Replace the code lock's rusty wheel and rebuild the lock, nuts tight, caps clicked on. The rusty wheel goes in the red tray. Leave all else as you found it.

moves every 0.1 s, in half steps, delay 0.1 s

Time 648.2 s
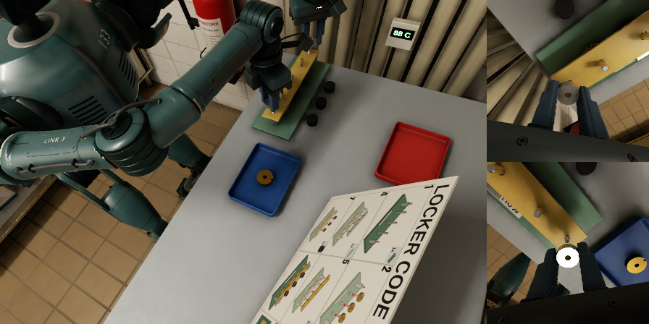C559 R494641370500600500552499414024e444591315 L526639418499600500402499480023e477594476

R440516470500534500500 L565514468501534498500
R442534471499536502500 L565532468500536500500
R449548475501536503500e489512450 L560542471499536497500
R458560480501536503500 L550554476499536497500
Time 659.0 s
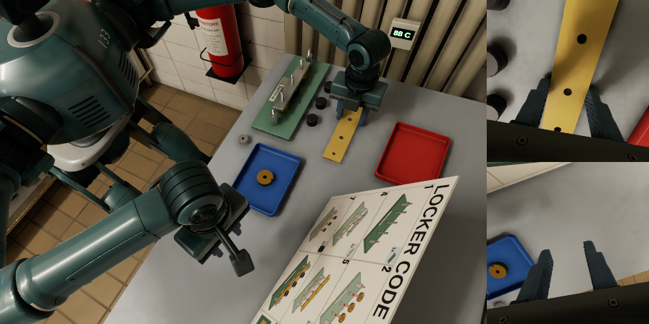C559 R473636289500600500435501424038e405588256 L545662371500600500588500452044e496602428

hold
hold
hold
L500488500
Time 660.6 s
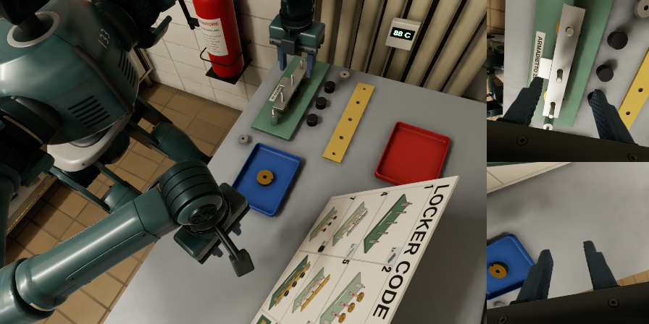C559 R473636289500600500435501424038e405588256 L512639394501600499588498452059e486593463

L487554508e494514513
L497554503501500503500
L499542502
L500526500
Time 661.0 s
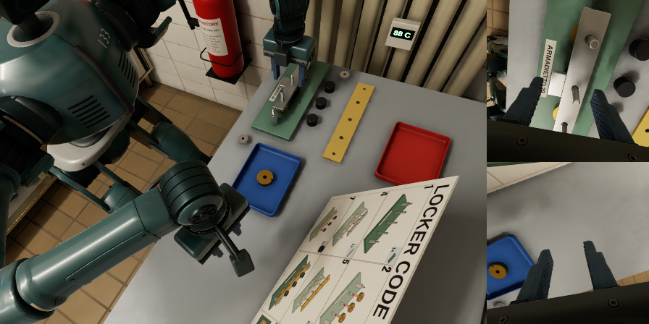C559 R473636289500600500435501424038e405588256 L509649396500600500588500452059e484596467

hold
hold
L500500500500500500460
L500500500500500500460
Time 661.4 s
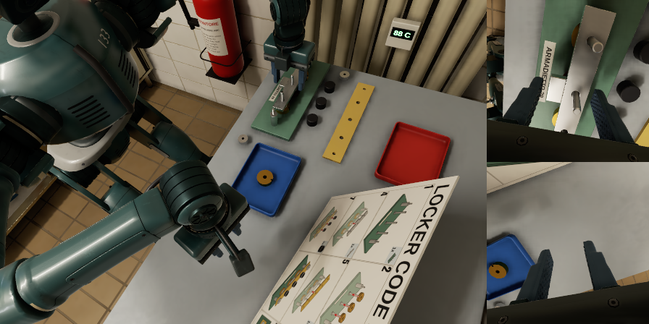C559 R473636289500600500435501424038e405588256 L509652396500600500588500452059e484597467

L500500500500500500460
L500500500500500500460
L500498500500500500490
L500486500500500500490
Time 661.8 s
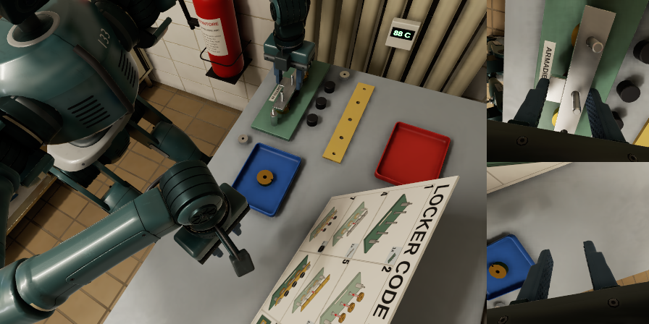C559 R473636289500600500435501424038e405588256 L509652396500600500588500452046e484597467

L500466500500500500490
L501446498
L501434498
L487440483
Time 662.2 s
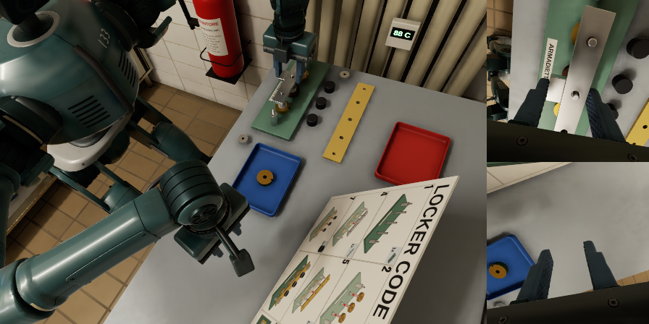C559 R473636289500600500435501424038e405588256 L509644396500600500588500452046e484595467

L465456459
L446474439e520476458
L438486425e524476445
L433496422e526484437
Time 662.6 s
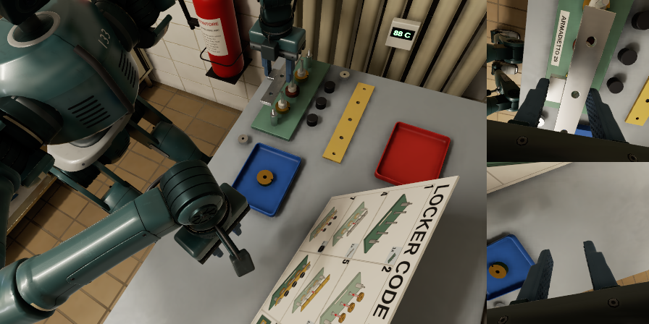C559 R473636289500600500435500424038e405588256 L499636384500600500588500452046e488590458

L431502419e526484426
L431508419e523486421
L433512422e520490418
L433516422e515492413
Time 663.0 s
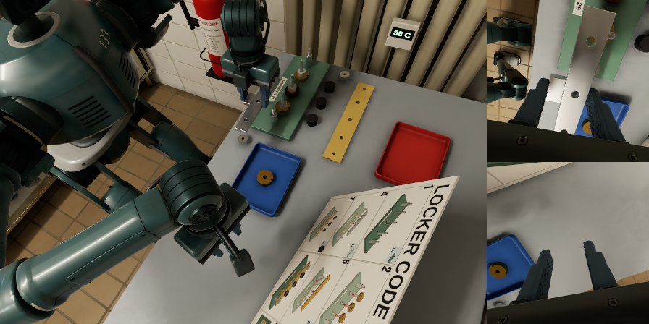C559 R473636289500600500435500424038e405588256 L486637368500600500588500452046e492587445

L433520422500500500500e512496409
L434526424e506502403
L436532425e499504403
L439542428e496512408
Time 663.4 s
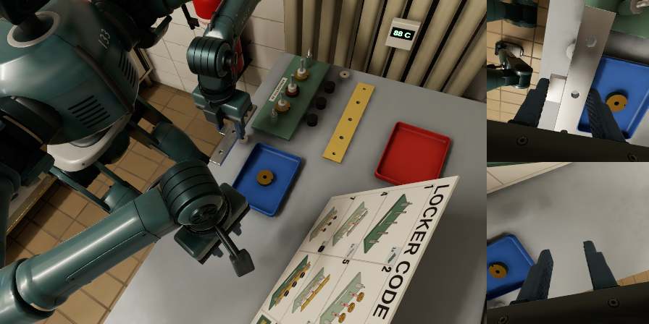C559 R473636289500600500435500424038e405588256 L471642351500600500588500452046e495587425

L442552431e491520411
L454558446e491524430
L469562465
L487554483
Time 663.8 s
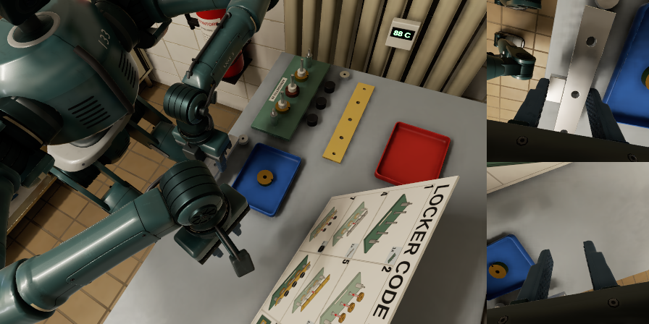C559 R473636289500600500435501424038e405588256 L459654338500600500588500452046e493590406

L497540495
L500522500
L500508500
hold
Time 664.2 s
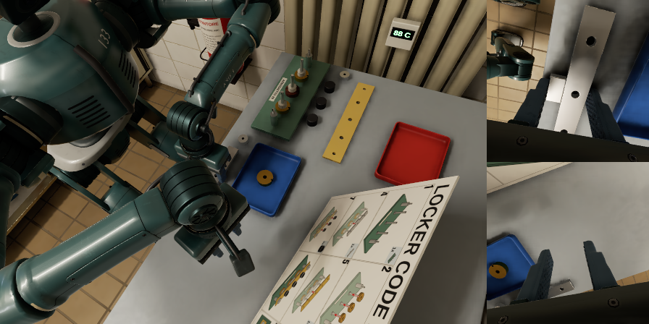C559 R473636289500600500435500424038e405588256 L458662337500600500588500452046e493596403

hold
L500502500500500500513
hold
hold
hold
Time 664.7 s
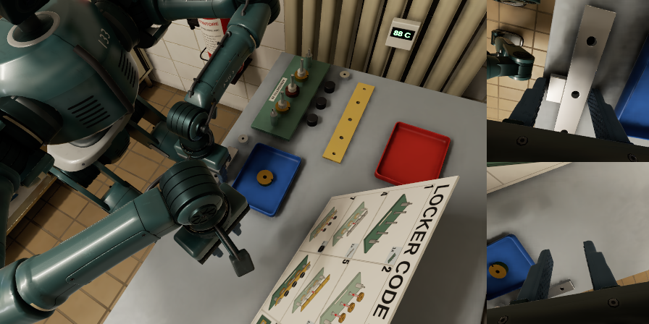C559 R473636289500600500435501424038e405588256 L458662337500600500588500452056e493596403

L501496503
L503478503
L510458509
L528448532
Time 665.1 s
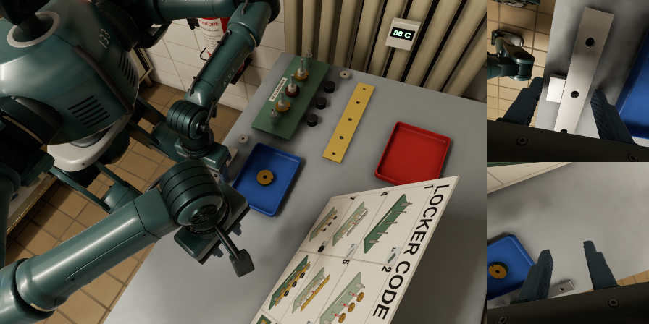C559 R473636289500600500435501424038e405588256 L458660337500600500588500452059e493595403

L550446554
L560452568
L565460573e505480596
L569466574e499482596
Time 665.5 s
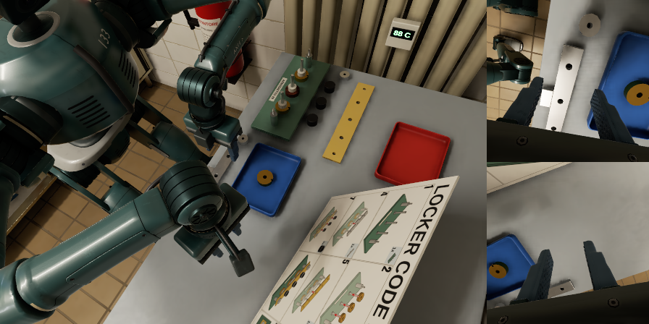C559 R473636289500600500435501424038e405588256 L468649347500600499588500452059e495590418

L569470574
L568474576
L570476577
L572478578
